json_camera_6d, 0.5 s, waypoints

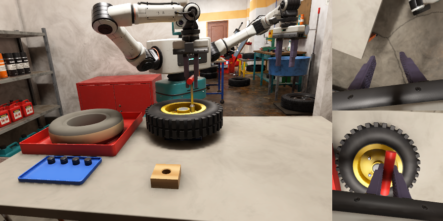R 101 -102 846, 6 96 29, 96 2 -27, 21. L 559 -220 1017, 6 95 29, -38 -25 89, 62. Base. Camera 1197, -6 -96 -29
{"right": {"position": [0.101, -0.102, 0.846], "rotation": [0.265, -0.296, 0.918, 0.962, 0.023, -0.271], "gripper": 0.021}, "left": {"position": [0.559, -0.220, 1.017], "rotation": [-0.923, 0.165, -0.349, -0.381, -0.249, 0.891], "gripper": 0.062}, "base": [0.000, 0.000, 0.000]}

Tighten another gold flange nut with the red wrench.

{"right": {"position": [0.100, -0.109, 0.845], "rotation": [0.800, -0.222, 0.558, 0.597, 0.201, -0.776], "gripper": 0.000}, "left": {"position": [0.559, -0.220, 1.018], "rotation": [-0.922, 0.164, -0.350, -0.382, -0.249, 0.890], "gripper": 0.062}, "base": [0.000, 0.000, 0.000]}
